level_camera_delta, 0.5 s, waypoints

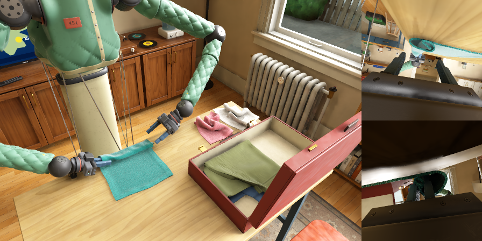R -332 918 829, 76 40 51, -55 0 83, 12. L -130 882 965, -75 44 -50, 55 0 -83, 77. Base. Camera 939, 0 63 78, 100 -1 0

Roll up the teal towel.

R500500500500500500497 L478501488498500503500 B500500500
